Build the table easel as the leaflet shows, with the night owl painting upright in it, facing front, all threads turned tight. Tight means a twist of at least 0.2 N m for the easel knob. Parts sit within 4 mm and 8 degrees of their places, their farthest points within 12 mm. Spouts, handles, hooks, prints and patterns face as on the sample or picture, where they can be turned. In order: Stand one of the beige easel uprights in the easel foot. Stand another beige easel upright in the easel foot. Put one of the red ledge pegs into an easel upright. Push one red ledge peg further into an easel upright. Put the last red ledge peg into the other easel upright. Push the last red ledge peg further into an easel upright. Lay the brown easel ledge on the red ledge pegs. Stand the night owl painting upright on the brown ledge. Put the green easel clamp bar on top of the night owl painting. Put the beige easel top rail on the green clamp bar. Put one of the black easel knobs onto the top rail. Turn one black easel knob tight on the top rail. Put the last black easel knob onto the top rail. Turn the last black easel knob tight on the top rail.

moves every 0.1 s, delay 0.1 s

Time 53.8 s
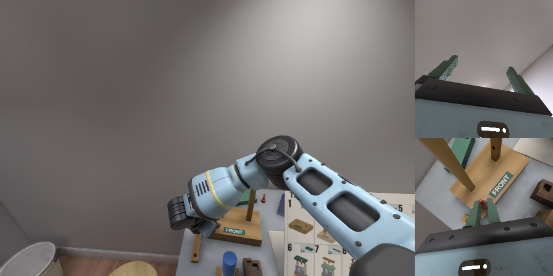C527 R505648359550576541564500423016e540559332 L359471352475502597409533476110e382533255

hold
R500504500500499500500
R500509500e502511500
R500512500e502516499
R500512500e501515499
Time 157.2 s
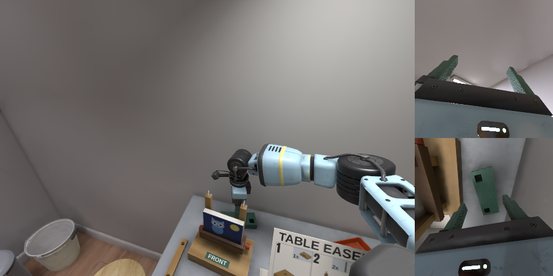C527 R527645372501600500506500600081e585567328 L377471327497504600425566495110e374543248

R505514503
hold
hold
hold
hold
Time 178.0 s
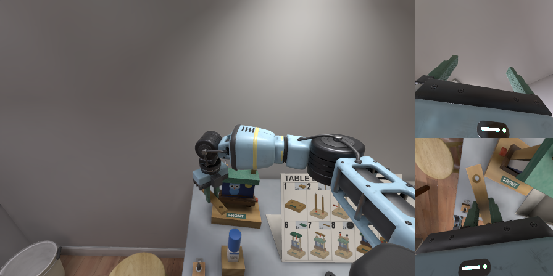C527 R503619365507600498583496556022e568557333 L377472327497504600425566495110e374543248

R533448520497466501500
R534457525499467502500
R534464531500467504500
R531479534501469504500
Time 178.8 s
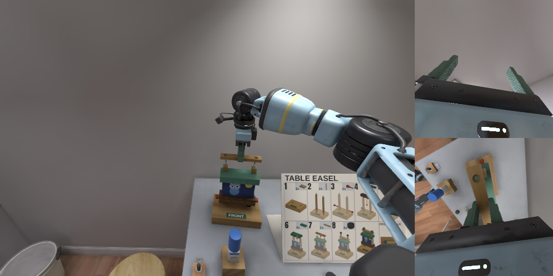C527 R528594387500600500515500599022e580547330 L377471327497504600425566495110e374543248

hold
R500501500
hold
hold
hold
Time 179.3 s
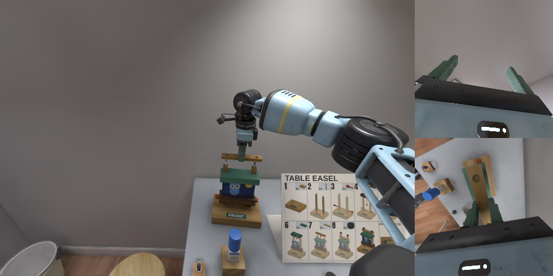C527 R529595388500600500513500599022e580547330 L377471327497504600425566495110e374543248

R500502500500499500500
R499505501
R499507501499500500500
R499508501499500500500
R499508500
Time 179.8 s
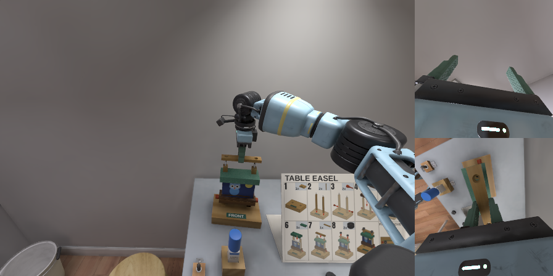C527 R529597389500600499513501599022e579548330 L377471327497504600425566495110e374543248

R500507500
R500505500
R500504500
hold
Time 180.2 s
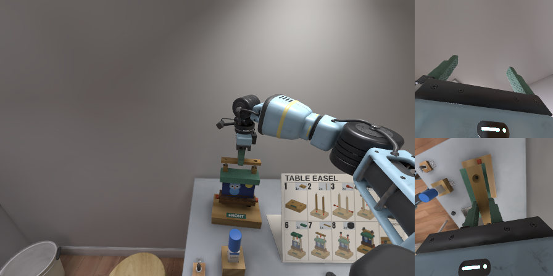C527 R529600389500600499512501599022e579549331 L377471327497504600425566495110e374543248

hold
hold
R500502500
R500505501
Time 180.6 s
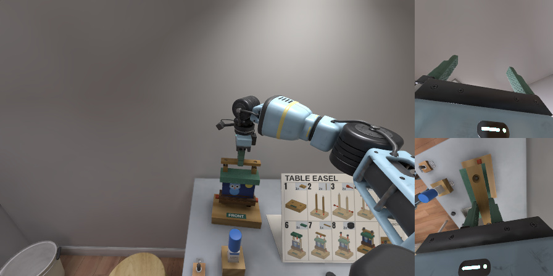C527 R529601389500600499512501599022e579550331 L377471327497504600425566495110e374543248

R500508501
R499509500
R500507500
R500505500
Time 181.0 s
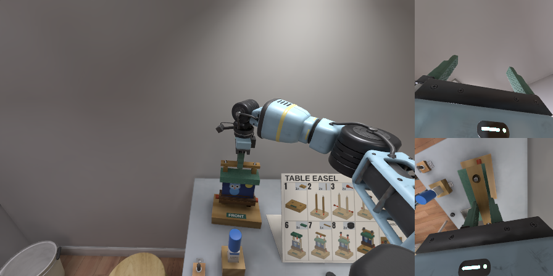C527 R529604389500600499512501599022e579551331 L377471327497504600425566495110e374543248

hold
hold
hold
hold
R500502500500500500515
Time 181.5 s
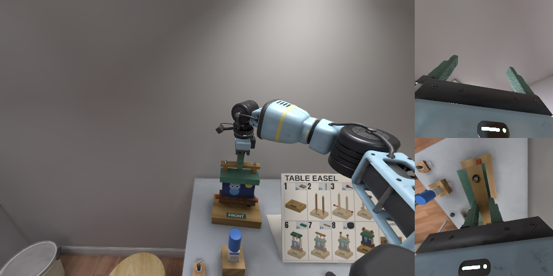C527 R529604389500600499512501599022e579551331 L377471327497504600425566495110e374543248

R500501500
hold
hold
R500499500
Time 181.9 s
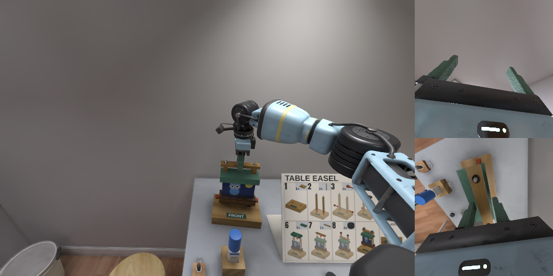C527 R529605389501600499512501599037e579551331 L377471327497504600425566495110e374543248

hold
hold
hold
R500495500
R500489498
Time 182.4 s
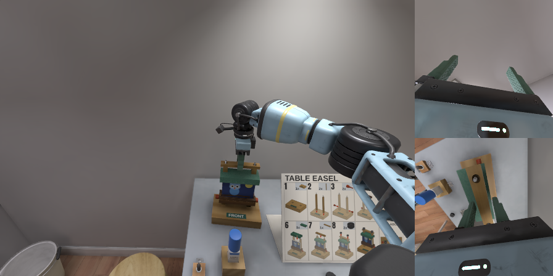C527 R529604389500600499512501599037e579551331 L377471327497504600425566495110e374543248

R500480492500499499500
R502476483501497499500
R505483468501495498500
R509497455501493497513e533496487
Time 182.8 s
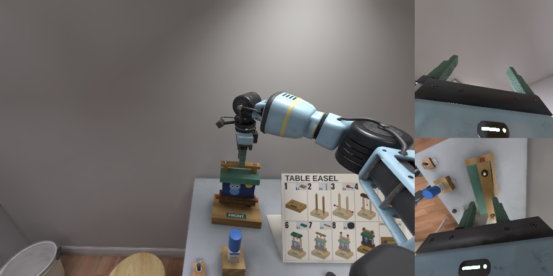C527 R529596384501600500510500600037e582548330 L377471327497504600425566495110e374543248

R511514449501493498500e537502484
R514528448500493499500
R517537449499493499500
R519541452499493500500
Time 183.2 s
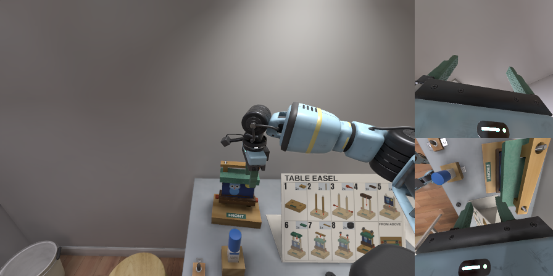C527 R534603362504600502499498600050e597549323 L377471327497504600425566495110e374543248

R520543456499494501500
R522544458499494501500
R524545459499494501500
R525545461499494501500
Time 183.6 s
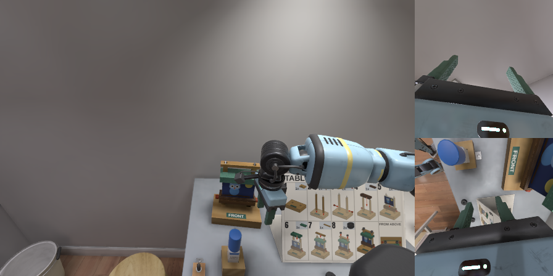C527 R543622343503600502489498599050e610556314 L377471327497504600425566495110e374543248

R526545463499494501500
R526544465499495501500
R527544466499495502500
R526540469499495502500
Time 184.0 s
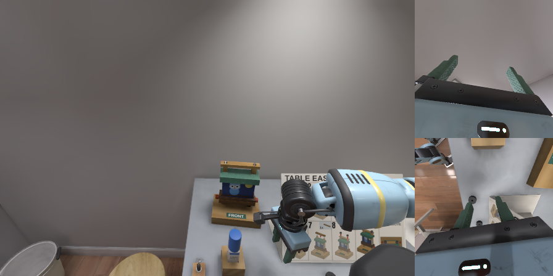C527 R554641327502600501481499598050e621560303 L377471327497504600425566495110e374543248

R521530477499496501500
R514520485
R507510493
R502503498
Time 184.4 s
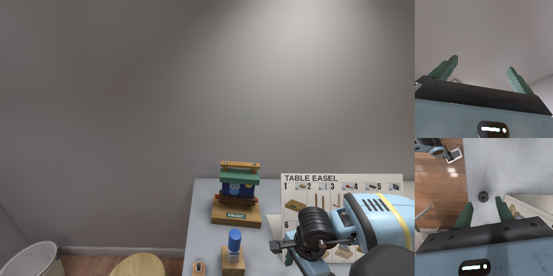C527 R562653319500600500476500597050e626561295 L377471327497504600425566495110e374543248

hold
hold
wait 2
R501505501500499501500
R501511501
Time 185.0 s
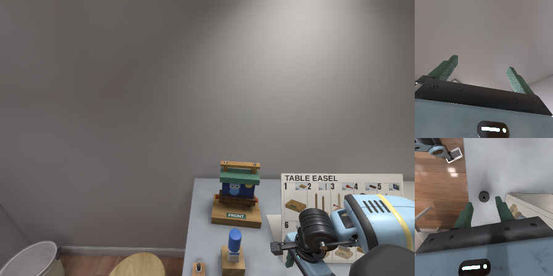C527 R562653318500600500476500597050e626561295 L377471327497504600425566495110e374543248

R501516500500499500500
R501519500
R501518501
R501515501
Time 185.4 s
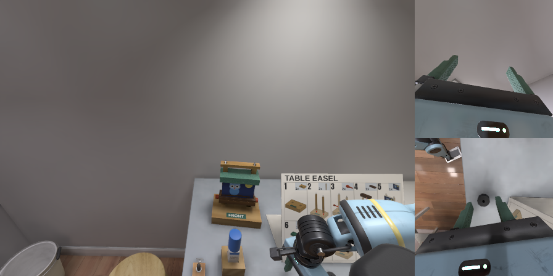C527 R563660319500600500475500597050e625563297 L377471327497504600425566495110e374543248

R500511500e495502506
R500508500
R500504501
hold
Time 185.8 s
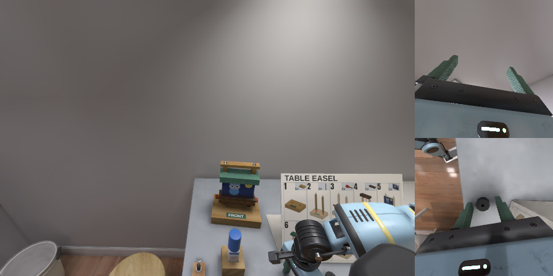C527 R563665319500600500475500597050e623565299 L377471327497504600425566495110e374543248

hold
hold
R500500500500500500460
R500500500500500500460
R500500500500500500460
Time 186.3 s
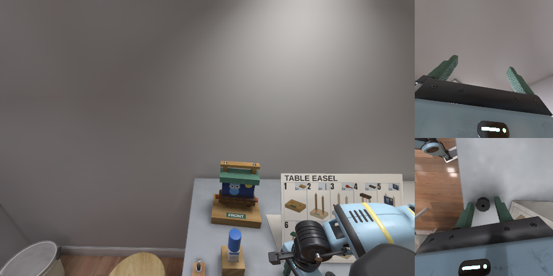C527 R563665319500600500475500597039e623565299 L377471327497504600425566495110e374543248

R500500500500500500468
hold
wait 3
R500495500
R500489500
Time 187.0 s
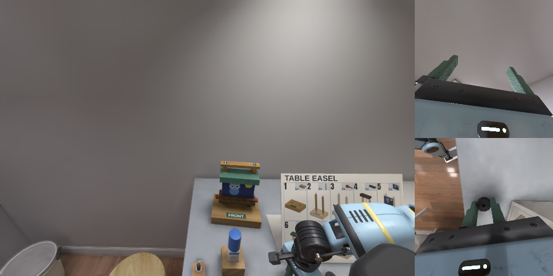C527 R563665319500600500475500597028e623565299 L377471327497504600425566495110e374543248

R498478502500498500500
R496467505500494500500
R491458513499486500500
R486454522499479500500
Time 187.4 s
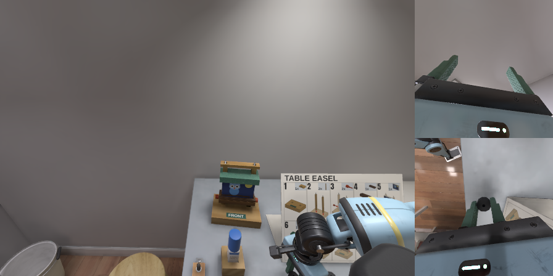C527 R562656320500600500471500596028e625562297 L377471327497504600425566495110e374543248

R481452530499473500500
R480452534499470500500
R480452537499468500500
R481452538499468500500e481488524
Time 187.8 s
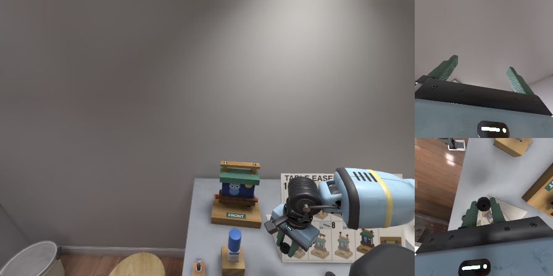C527 R555635332500600498438501579028e622559301 L377471327497504600425566495110e374543248

R482454540499468500500
R484455542500469500500
R485456545500469501500
R487459547501468501500
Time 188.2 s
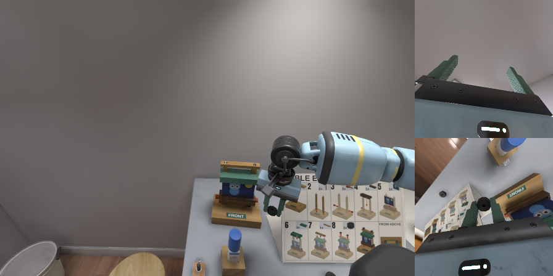C527 R547615349501600497409502542028e613554311 L377471327497504600425566495110e374543248

R490464549501468501500
R492468550502468501500
R495476551502468501500
R499484549503471500500e470490516
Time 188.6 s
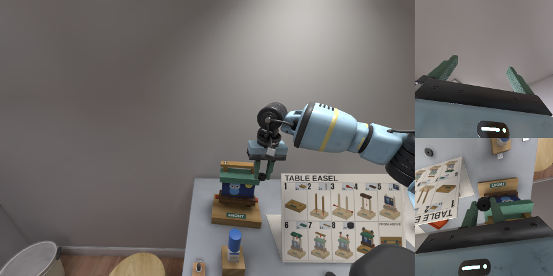C527 R543599370500600497400500496028e601550321 L377471327497504600425566495110e374543248

R502493539503478500500
R502498527502485500500
R502502513
R501501504501498500500
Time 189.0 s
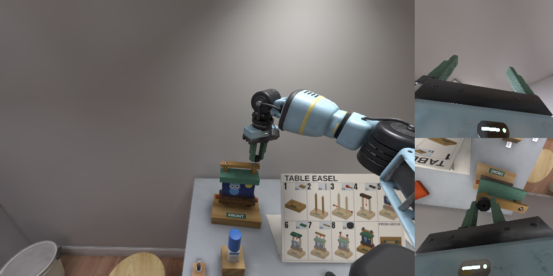C527 R543595386500600499407499463028e590547326 L377472327497504600425566495110e374543248

hold
hold
R500500500
hold
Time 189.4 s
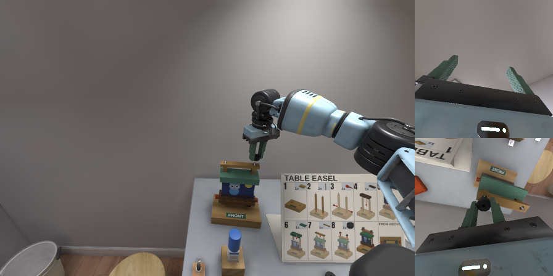C527 R543595388500600500408500461028e590547326 L377471327497504600425566495110e374543248

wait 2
R500502500
R499505500500500499500
R499507500
R499508500
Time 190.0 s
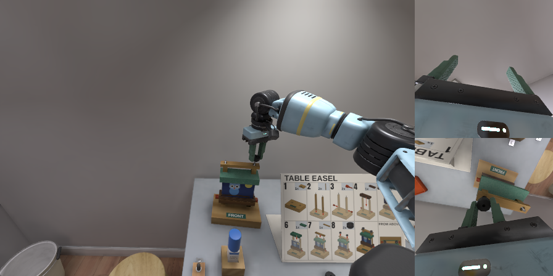C527 R542596388500600500408500461028e590548327 L377471327497504600425566495110e374543248

R500507499
R500506499
R500504500
R500503501
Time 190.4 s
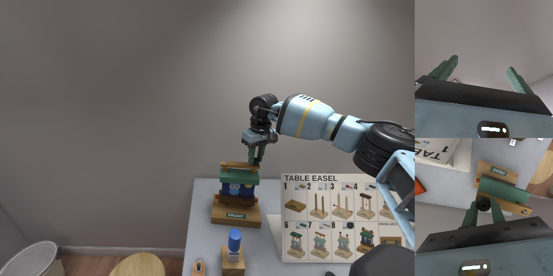C527 R542599387501600500408500461028e590549327 L377471327497504600425566495110e374543248

hold
hold
hold
R500502500
R500503500
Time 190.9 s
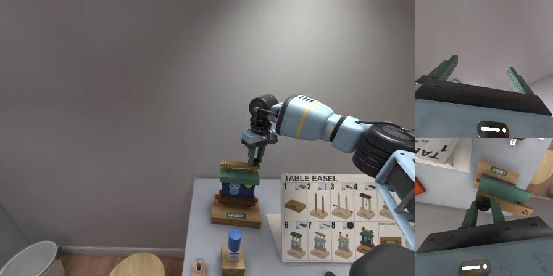C527 R542599388501600500408500461028e590549327 L377471327497504600425566495110e374543248

R500503500
hold
hold
R500502500501523500500
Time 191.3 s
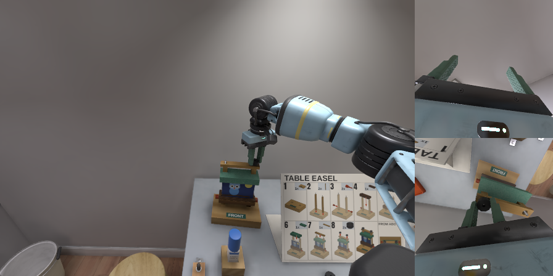C527 R542600388501600499408500461028e590549327 L377471327497504600425566495110e374543249

R500502500501546500500
R500502501500555500500
R501502501500556500500
R500502500500556500500e501497500
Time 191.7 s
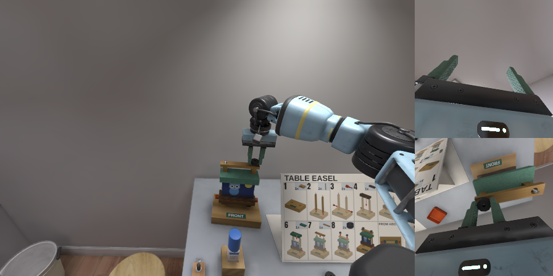C527 R542600388500600499403501523028e590550327 L377471327497504600425566495110e374543249

R500502500500556500500
R500502500500557500500
R501502500500557500500
R501502500500556500500
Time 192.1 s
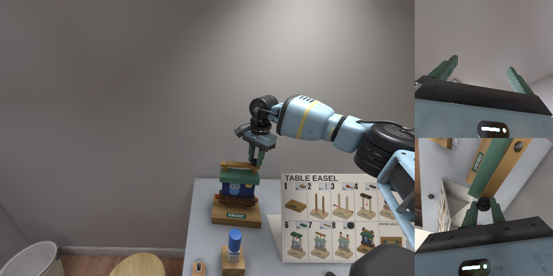C527 R542600387500600500452500587028e590549327 L377471327497504600425566495110e374543248

R500502500500556500500
R500502500500556500500
R500502500499557500500e499497500
R500502500499557500500
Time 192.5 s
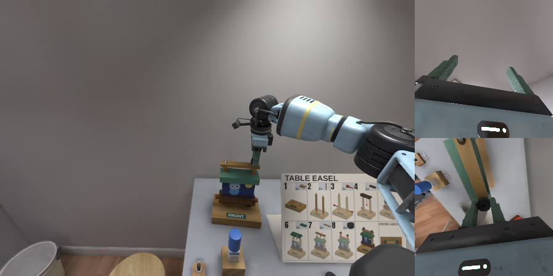C527 R542600387500600500531500595028e590549327 L377471327497504600425566495110e374543248

R500502500500557500500
R500502500500556500500
R500502500499556500500
R500502500499556500500
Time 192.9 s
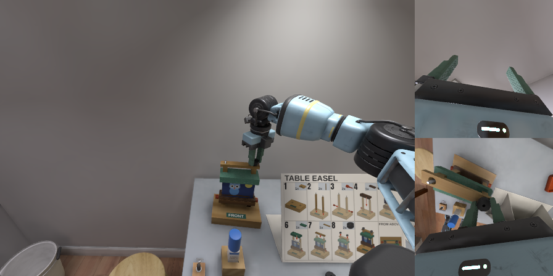C527 R542600387501600500591499541028e590548327 L377471327497504600425566495110e374543248

R500502500500556501500
R500502500500556501500
R500502500500556501500e500497500
R500501501500556501500
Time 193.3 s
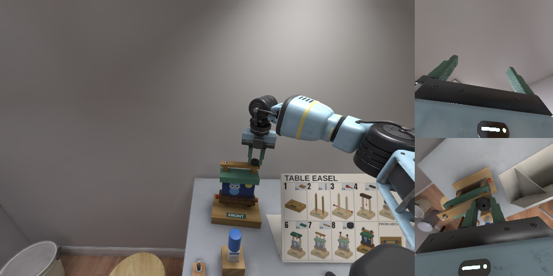C527 R542600387501600500592499460028e590549327 L377471327497504600425566495110e374543249

R500501501500556501500
R500501500500556500500
R500501500500556500500
R500501500500555501500
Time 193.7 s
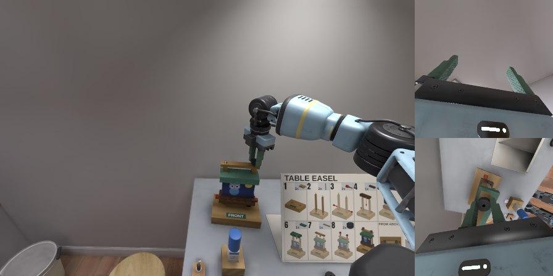C527 R542600387501600500532499405028e590548327 L377472327497504600425566495110e374543248

R500501501500553500500
R500501501500539500500
R500501500501524500500e501497500
R500501500501517500500
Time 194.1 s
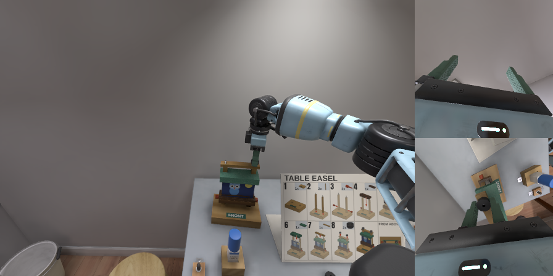C527 R542600387501600499467500405028e589548327 L377471327497504600425566495110e374543248

R500501500501515500500
R500501501500515500500
R500501501500514500500
R499502500500514500500e499487499
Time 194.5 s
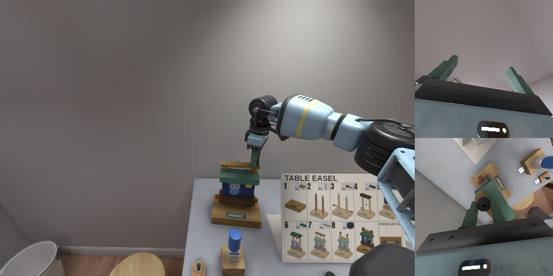C527 R542600387501600499447500416028e590547327 L377471327497504600425566495110e374543248

R500502500501511500500e500482498
hold
hold
R500501501500500500511
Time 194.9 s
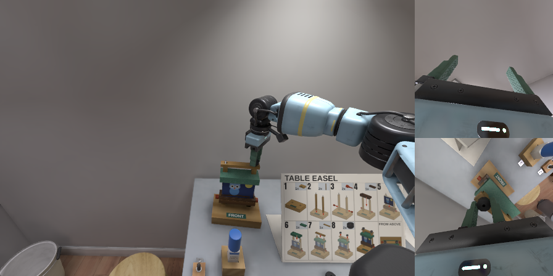C527 R542600387501600500436500423028e589543326 L377471327497504600425566495110e374543249

hold
R500500501500495500500
R500498500501476500500
R500498499501455500500
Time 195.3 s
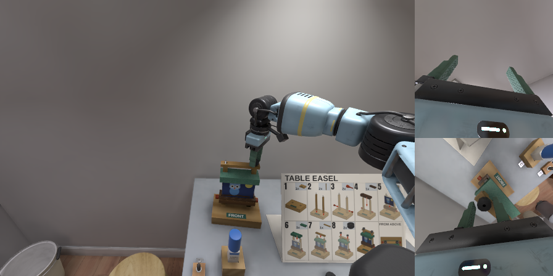C527 R542600387501600500441500419039e589543326 L377471327497504600425566495110e374543248

R500499499500444500500
R500499500500443500500e500499500
R500500501500443500500
R500500500500443500500
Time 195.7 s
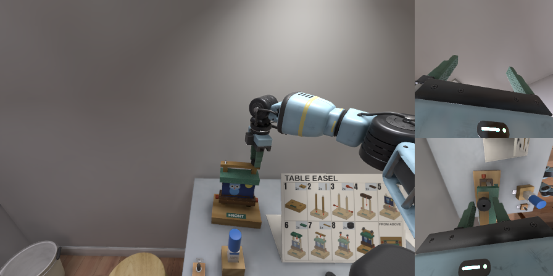C527 R542599387501600500518500402039e590543326 L377471327497504600425566495110e374543248

R500501500500443500500
R500499500500443500500
R500500500500442500500e500499500
R500501500500442500500
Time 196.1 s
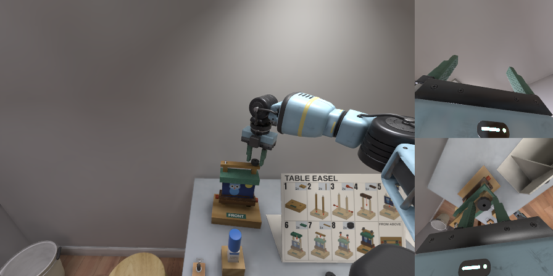C527 R542599387501600500586499448039e590544326 L377471327497504600425566495110e374543248

R500500500500442500500
R500499500500443500500
R500500500500443500500
R500501500500443500500
